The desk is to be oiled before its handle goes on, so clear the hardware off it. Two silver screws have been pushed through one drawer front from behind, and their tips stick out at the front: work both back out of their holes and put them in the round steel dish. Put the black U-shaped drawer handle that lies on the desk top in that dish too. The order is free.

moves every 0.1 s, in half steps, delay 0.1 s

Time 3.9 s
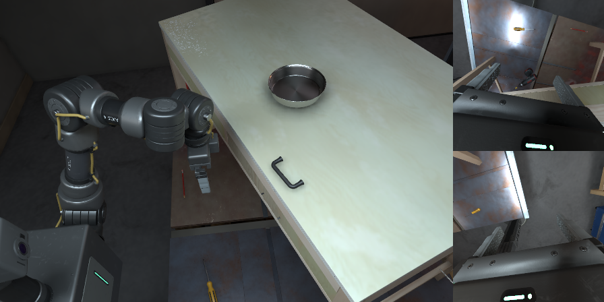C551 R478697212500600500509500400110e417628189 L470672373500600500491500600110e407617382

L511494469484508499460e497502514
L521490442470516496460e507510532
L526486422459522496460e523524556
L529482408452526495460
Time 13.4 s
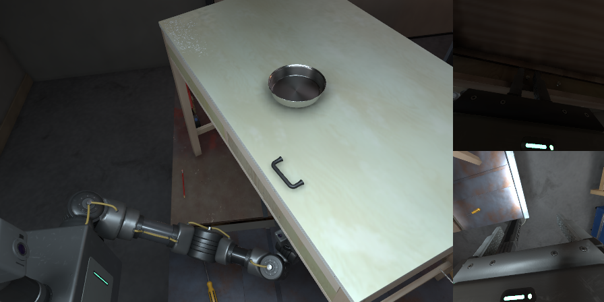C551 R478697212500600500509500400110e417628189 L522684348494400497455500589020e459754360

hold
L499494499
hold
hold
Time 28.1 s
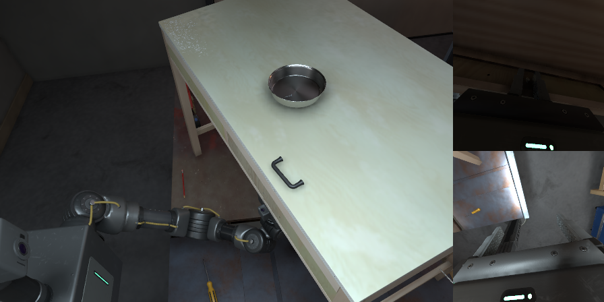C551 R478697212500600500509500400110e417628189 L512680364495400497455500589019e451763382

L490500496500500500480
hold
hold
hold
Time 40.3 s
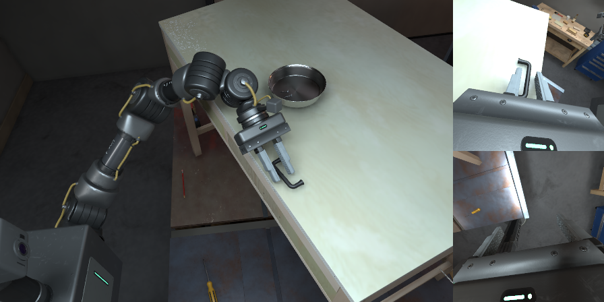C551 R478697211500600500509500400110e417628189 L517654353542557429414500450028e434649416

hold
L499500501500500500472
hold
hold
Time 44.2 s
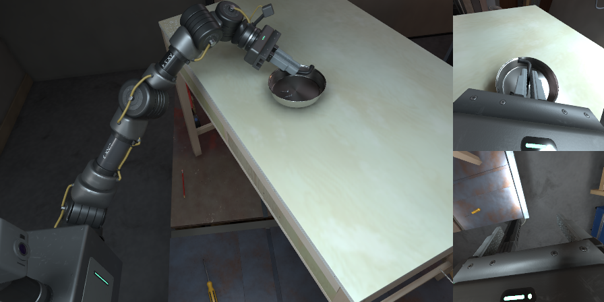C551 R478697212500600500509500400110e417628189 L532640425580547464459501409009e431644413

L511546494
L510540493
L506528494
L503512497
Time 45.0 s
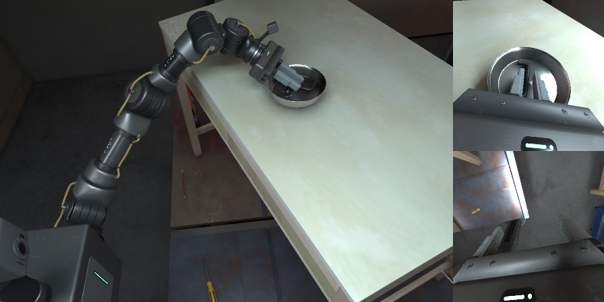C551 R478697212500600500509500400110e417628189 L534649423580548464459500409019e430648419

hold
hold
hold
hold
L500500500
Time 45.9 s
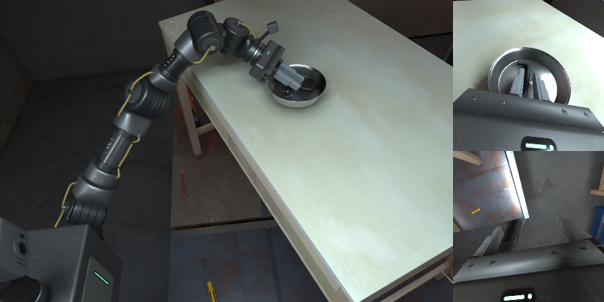C551 R478697212500600500509500400110e417628189 L534648424580548464459500409019e430647418

L470446513
L451436519501500499540
L428444527499498499540
L413454538497498500540
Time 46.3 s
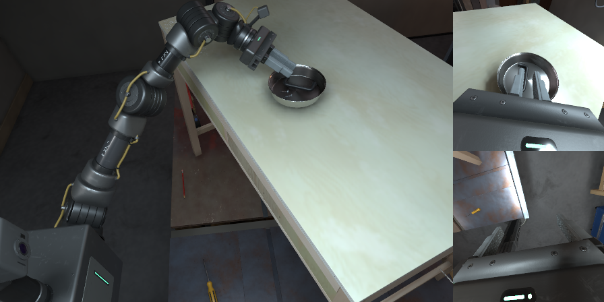C551 R478697211500600500509500400110e417628189 L527638427580548464459500409019e429642414

L408464545497500500540e441478523
L423472536499500499532e449484517
L448482524
L475490509
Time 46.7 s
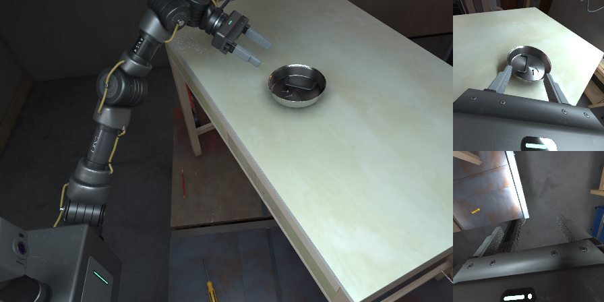C551 R477696212500600500509500400110e417628189 L509630435581546464460499409070e416638419

L493498499499500501500
hold
hold
hold
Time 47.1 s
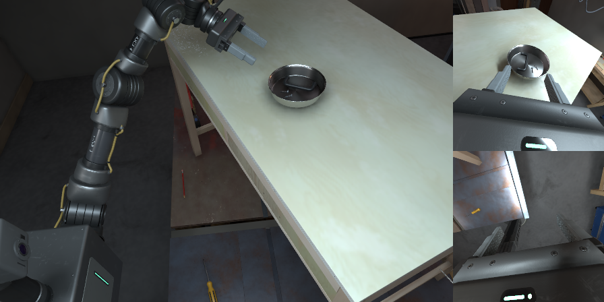C551 R478697211500600500509500400110e417628189 L508630435581546464460498409070e415637419

hold
hold
L499498501
hold
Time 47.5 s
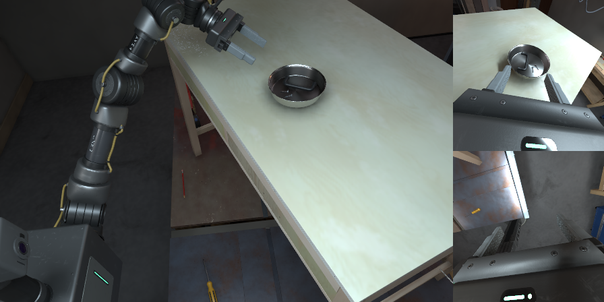C551 R478697212500600500509500400110e417628189 L508630435581546463460498409070e415637419

hold
hold
L499500501
hold
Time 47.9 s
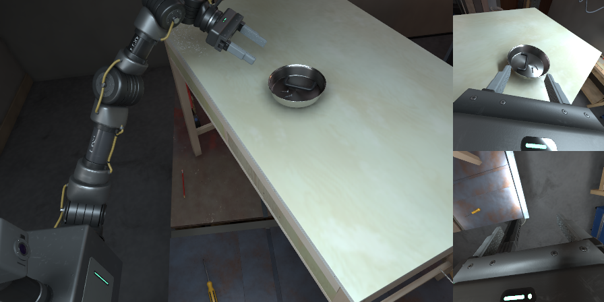C551 R478697212500600500509500400110e417628189 L508630435581546463460498409070e415637419

hold
hold
hold
L499500499
hold
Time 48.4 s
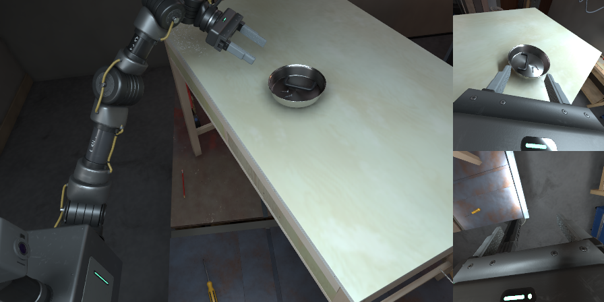C551 R478697212500600500509500400110e417628189 L508630435581546463460498409070e415637419

hold
hold
L500500500
hold
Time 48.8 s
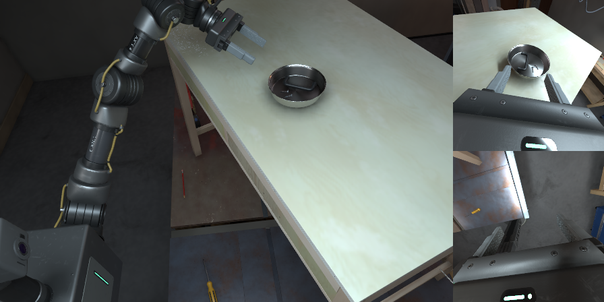C551 R478697212500600500509500400110e417628189 L508630435581546463460498409070e414637419

hold
hold
hold
hold
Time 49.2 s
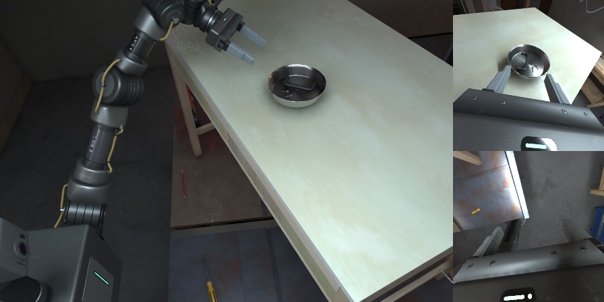C551 R478697212500600500509500400110e417628189 L508630435581546463460498409070e414637420

done
